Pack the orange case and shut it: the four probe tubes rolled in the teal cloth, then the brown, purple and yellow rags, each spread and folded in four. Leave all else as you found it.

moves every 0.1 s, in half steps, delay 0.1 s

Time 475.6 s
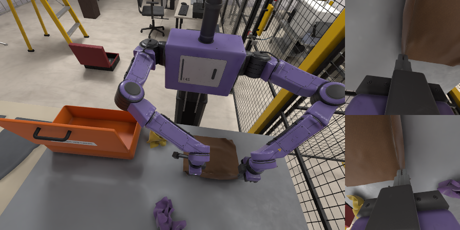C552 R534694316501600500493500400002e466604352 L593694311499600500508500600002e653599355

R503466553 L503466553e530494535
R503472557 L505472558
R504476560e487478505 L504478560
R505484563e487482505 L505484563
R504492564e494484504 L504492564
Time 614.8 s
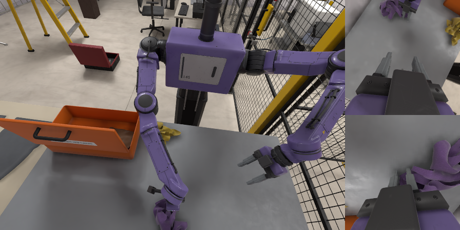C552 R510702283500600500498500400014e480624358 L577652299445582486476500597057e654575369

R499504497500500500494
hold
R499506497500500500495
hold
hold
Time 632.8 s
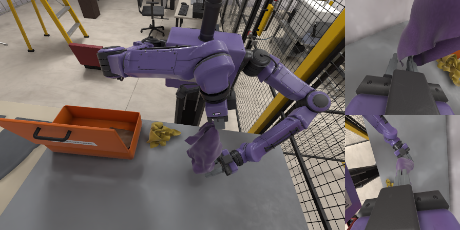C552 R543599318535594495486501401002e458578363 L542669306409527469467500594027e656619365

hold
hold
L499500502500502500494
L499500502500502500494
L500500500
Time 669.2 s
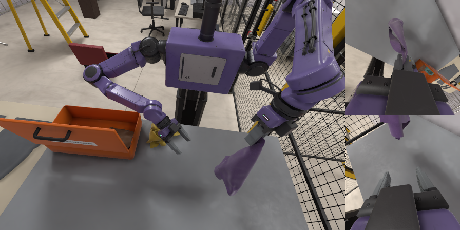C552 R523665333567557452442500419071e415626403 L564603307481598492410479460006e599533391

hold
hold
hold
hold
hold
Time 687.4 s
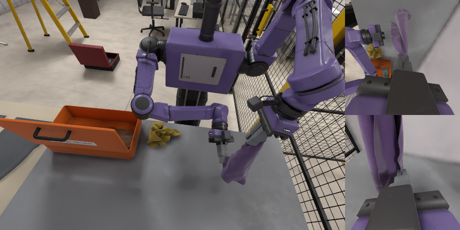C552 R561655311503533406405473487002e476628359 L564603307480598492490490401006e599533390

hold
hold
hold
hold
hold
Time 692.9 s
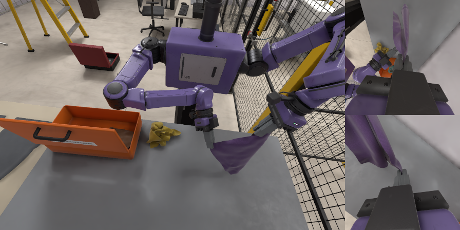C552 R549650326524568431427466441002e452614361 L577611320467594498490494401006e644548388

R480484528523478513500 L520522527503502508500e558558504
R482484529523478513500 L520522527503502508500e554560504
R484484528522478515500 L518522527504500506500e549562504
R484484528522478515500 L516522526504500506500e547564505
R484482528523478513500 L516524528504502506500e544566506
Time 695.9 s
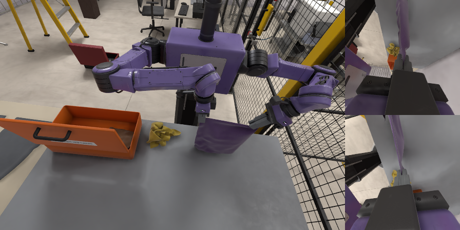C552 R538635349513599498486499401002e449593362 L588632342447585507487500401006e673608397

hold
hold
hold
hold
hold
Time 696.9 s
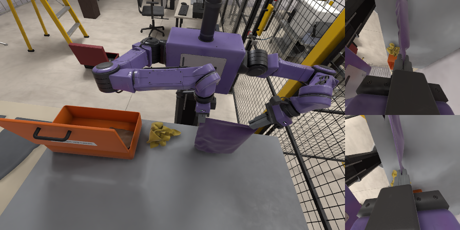C552 R538635349513599498486499401002e449593362 L588632342447585507487500401006e673608397

hold
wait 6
R500504500 L500504500
R498510499 L498510499
R499522497e499522497 L497522496e501494503
R498530495503498499500 L497532492e500488500
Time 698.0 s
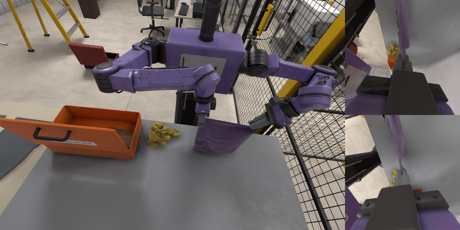C552 R538636349513599497486499401002e449593362 L588632342447585507487500401006e673608397

R497540488 L495542487501500498500
R496546480503500499500 L495546478
R493544468504500500500 L494544466504500497500
R494540457507500499500 L495540455505500498500
R493536450508500497500 L493538450507500499500
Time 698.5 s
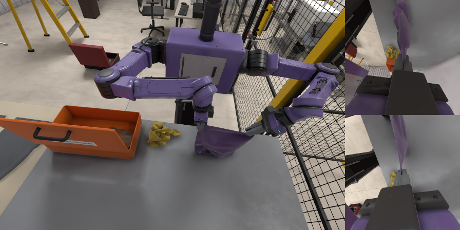C552 R538644345514599500487502401002e449600362 L587641338448585508486501401006e673603394

R492538447508500497500e508538497 L492536447507500499500
R491538449505500498500e508536497 L491538449507500499500
R492540452504500500500e510538498 L493538450505500498500
R493540454504500500500 L494538453504500500500
R495540455505500498500 L494538453504498500500
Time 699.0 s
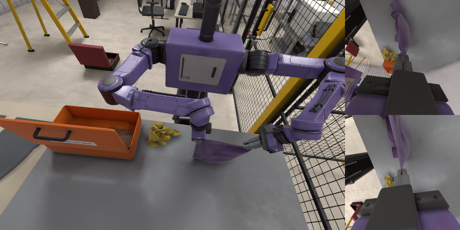C552 R536653334515599506487508401002e450608361 L585650327449585514486508401006e668590382

R495542455505500498500 L493542454504498500500
R493542454505500498500 L493542454504498500500
R493544454504500500500 L493542454504500500500
R494546457504500500500e521530497 L493544454504500500500
R494546457504500500500e521532499 L495544455504500500500
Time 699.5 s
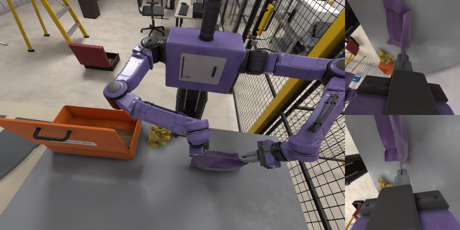C552 R535664323515598511487513402002e455615360 L584661316449584518486512402006e658585368

R493544459 L494544457504498500500
R493544459503500499500 L494544457504498500500
R495546460504500500500 L493546459503498499500
R495546460505502498500 L495548460504500497500
R495546460 L495548460504500497500
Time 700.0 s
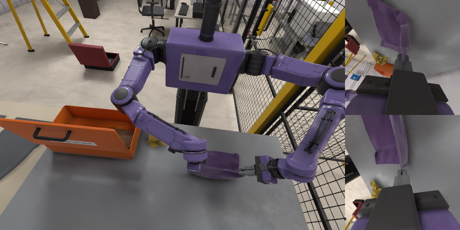C552 R533673314516598514487516402002e460619359 L582670307449584521486516402006e651588359

R494546462503500499500e534524499 L496548462504500500500
R494546462504500500500e540522500 L495548464504500500500
R495548464504500500500e546520498 L495550464504500500500
R495548464504500500500e550516498 L496550462505498498500
R497548465504500500500 L496552462
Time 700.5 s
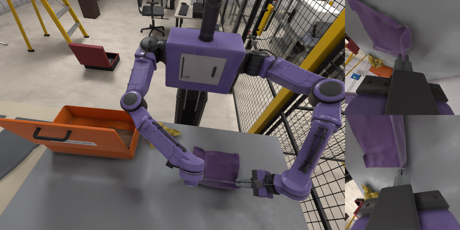C552 R532685304516597519487521403002e471624358 L581682297450583525486520403006e639596349

R496546467504500500500 L496550467504500500500
R496540471503500499500 L496544471503500499500
R495532478503500499500 L497538479503500499500
R498522486 L498526486
R500514491 L498516490
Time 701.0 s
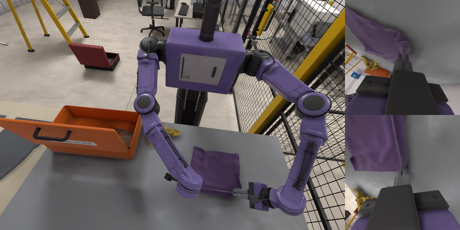C552 R531694298517596522487525404002e484625358 L580692291450582528486524404006e630605344

L500508496
hold
R498500499
hold
hold
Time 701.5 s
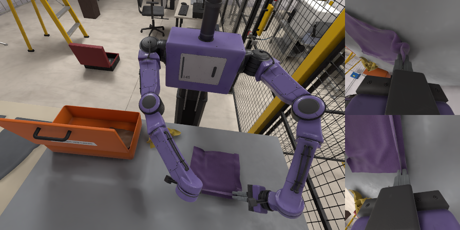C552 R531696297517596522487524404002e486625358 L580694290450582527486524404006e629606343

hold
L500498500500500500512
hold
hold
hold
L500500500500500500510
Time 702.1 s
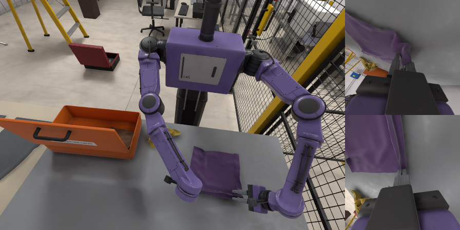C552 R531696297517596522487524404002e486625358 L580694290450582527486524404018e629606343

hold
hold
L500496500
L504490497
L512478495
L518466491e512490503
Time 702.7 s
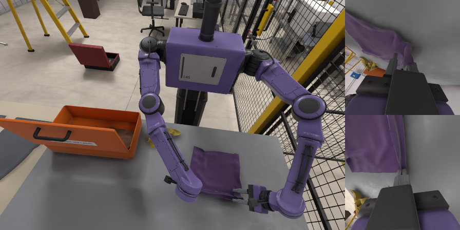C552 R531696297517596522487524404002e486625358 L581692289451582527486524404028e630605344

L525454490496508500500e516482508
L530448492489518499503e522474510
L530456497483528498500
L523468502480534499500
L517480506479538498500
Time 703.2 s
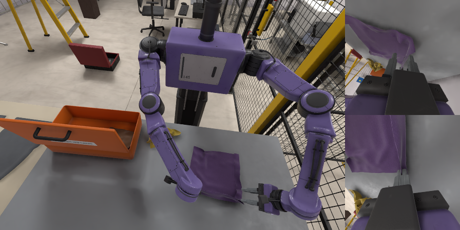C552 R531696297517596522487524404002e486625358 L587683288455585527472515405031e634600346

L514482507479540498504
L514484507476538499500
L514484509476538499500
L516484508476538499500
L516482508479538498504e523490516
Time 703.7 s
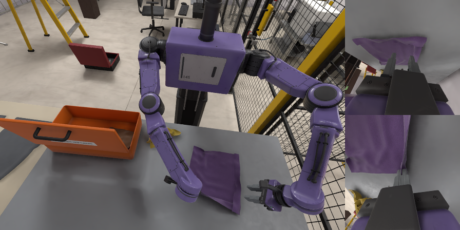C552 R531696297517596522487524404002e486625358 L590679289463590523445498417035e639595348

L514482507479538498500
L513484506479538498500
L514484507478538500500
L514482507478538500504
L514482507476538499500
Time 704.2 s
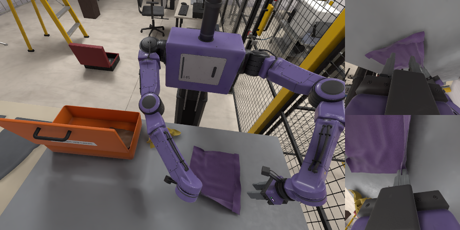C552 R531696297517596522487524404002e486625358 L594676291469593517425487436043e643593351

L513482506477538498500
L513484506477538498500
L513482504479538498504
L513484506478538500500
L513484506479540501500e525506521
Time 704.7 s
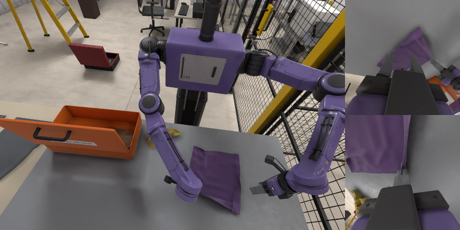C552 R531696297517596522487524404002e486625358 L597672292474596508409478464047e649591356

L509488509482540500500e523510520
L506492510487540500500
L503496508491530500500
L503498504496516500503
hold
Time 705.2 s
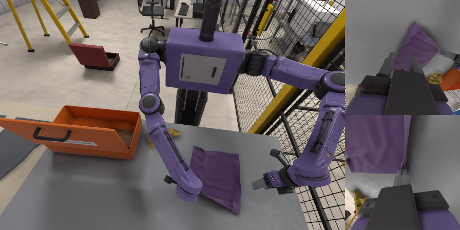C552 R531696297517596522487524404002e486625358 L599670294475597504403475494047e653592360

hold
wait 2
L500498504496516500500
L501498507491530500503
L502496510488540501500
L504496511488542501503
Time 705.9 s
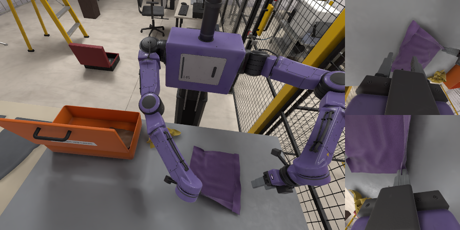C552 R531696297517596522487524404002e486625358 L599669294475597504403475507053e654592361

L504496511488544501500
L504496511488544501500
L504496511488544501500
L504496511488542501504
L504496511488542501500
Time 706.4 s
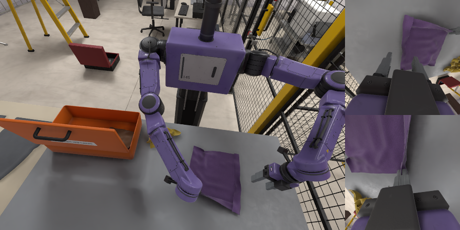C552 R531696297517596522487524404002e486625358 L600669296475597503411476538056e656593363

L504496511488542501500e511514510
L504494511488544501500
L504496511488544501504
L504496511488542501500
L502496510489542499500
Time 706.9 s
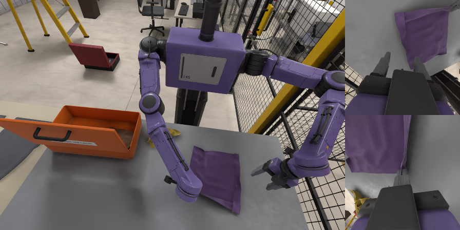C552 R531696297517596522487524404002e486625358 L601668299475597502432481570064e659595366

L502494510489542499500
L502494510488542501505
L504496511488542501500
L504496511488544501500
L504496511489544499500
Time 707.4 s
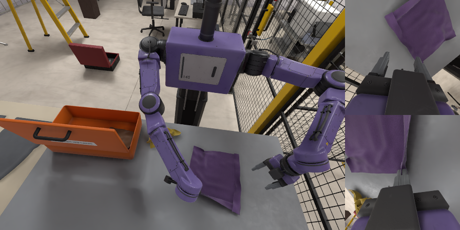C552 R531696297517596522487524404002e486625358 L601667301476597502456487589069e661596368

L504496511488542501504
L504496511488542501500
L504496511488542501500
L502496510491538500500
L501496507493530501500
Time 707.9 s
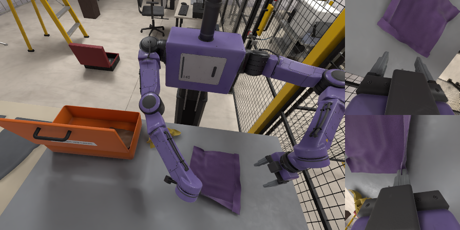C552 R531696297517596522487524404002e486625358 L602666303476597501489496599073e662597371

L500498504496520500500
L501498503496512500500
L501500503498506499500
hold
L500500500
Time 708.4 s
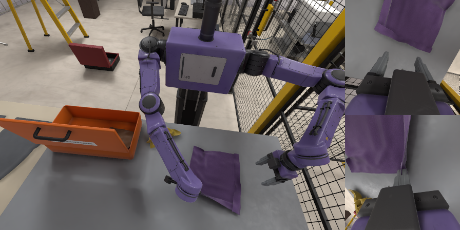C552 R531696297517596522487524404002e486625358 L602665305476597501505500600073e663597372

hold
hold
R499494502 L499498502499500502500
R501484503 L497498501
R503468504496500498500 L496498503499498506500
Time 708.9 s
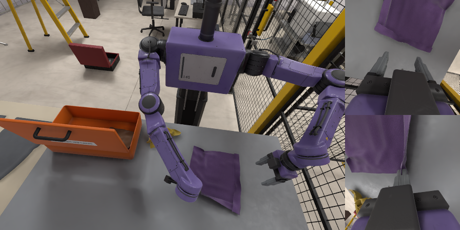C552 R531695297517596522487524404002e486625358 L602665305476597501505500600073e663597372

R505454504494500499500 L494498504500498509500
R505436507492502498500e442488496 L493498505501496512500
R507420508489502499500e444482497 L491496505500494513500
R507412508489502499500e447474499 L489496504499494515500
R509406509487500498500e455466496 L489494504498494517500
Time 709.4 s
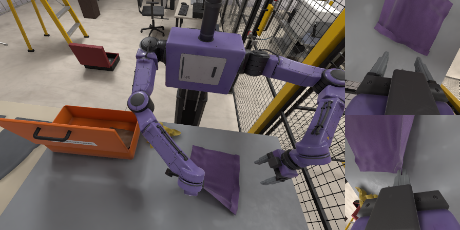C552 R532682298518597515486518403002e475623358 L601665305468595500502500600073e664598374

R509408509490500497500e463464498 L488494505498494517500
R509408509490500497500e470462497 L490496506498494517497
R509408509492500498500e476462499 L490496506498494517500
R509408509493500497500 L491496505498494517500
R510408507494502495500 L491496505499494515500
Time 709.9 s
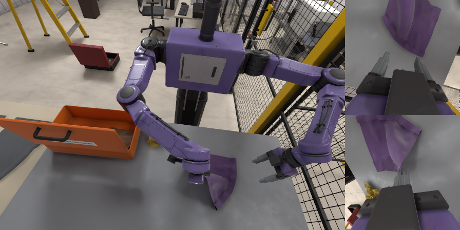C552 R535659300519598506486509401002e466613357 L598664306455589497496502600070e667600378

R510408507495500493500 L491496505499494515500
R509408509496500494500e491462500 L488494505499494515500
R509408509496500494500e496462498 L488494505498494517500
R511408510496500494500e501462498 L491494505498494517500
R512408508496500494500 L491496505498494517497
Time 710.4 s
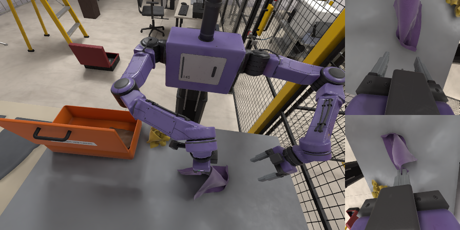C552 R537640302524597502486506401002e464605356 L596663307445584494492502600070e668601381

R512406508495500493500 L491494505498494517500
R510408507495500493500 L490494506498494517500
R509408509495500493500e503456504 L490494506499494515500
R509408509497500492500e507460503 L491494505499494515500
R511408510497500492500e509458504 L491496505499496515500
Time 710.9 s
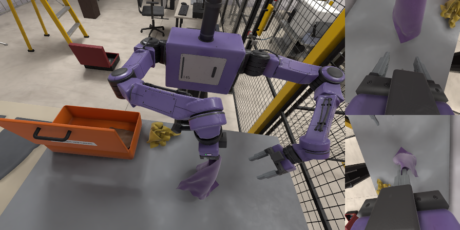C552 R539619304529596499486503401002e464594357 L594662309436576491487501599067e670603385

R510410507496500494500e510456507 L489496504498496517500
R510420507495500496500e513462506 L491496505499496515500
R508434506495500496500 L494496504500496513500
R505454504497500496500 L496496503500496509500
R503472504 L496498503
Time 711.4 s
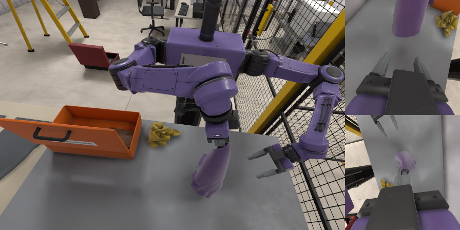C552 R541601305533594496486501401002e466586358 L592661309428568488484500599067e671603388

R502486501
R500494500
R498498499498500499500
hold
hold
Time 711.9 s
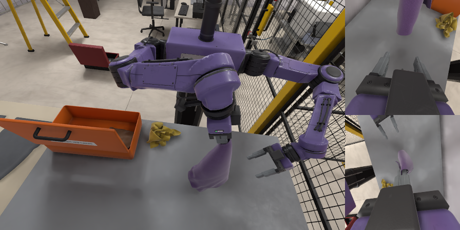C552 R541599305534594496486500401002e467583359 L592660310427567487483500599067e671604388

hold
hold
hold
hold
hold
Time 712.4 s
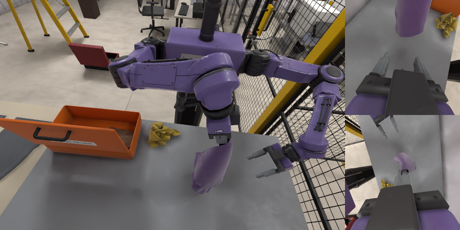C552 R541599305534594495486500401002e466584359 L592660310427567487483500599067e671604388

hold
hold
hold
hold
hold
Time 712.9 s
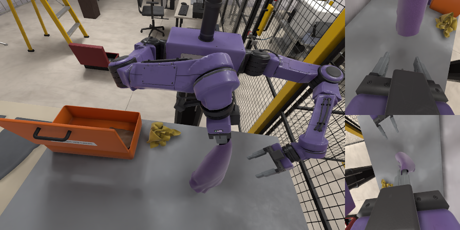C552 R541599305534594495486500401002e466584359 L592660310427567487483500599067e671604388

hold
hold
hold
hold
hold
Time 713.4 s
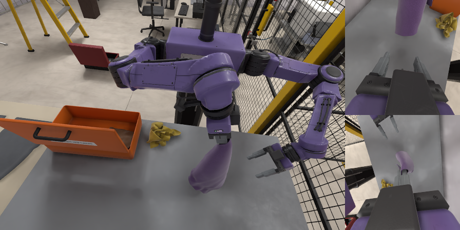C552 R541599305534594495486500401002e466584359 L592660310427567487483500599067e671604388

hold
hold
hold
hold
hold
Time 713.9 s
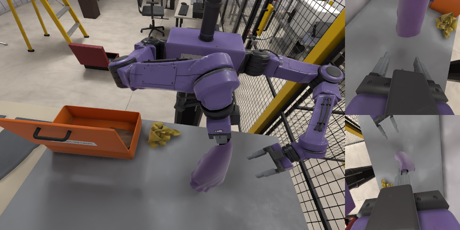C552 R541599305534594495486500401002e466584359 L592660310427567487483500599067e671604388

hold
hold
hold
hold
hold
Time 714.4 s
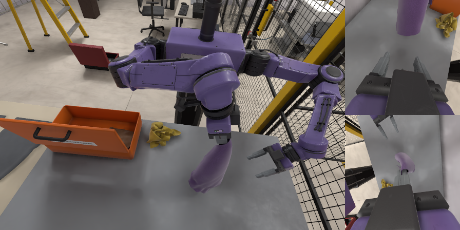C552 R541599305534594495486500401002e466584359 L592660310427567487483500599067e671604388

hold
hold
hold
hold
hold
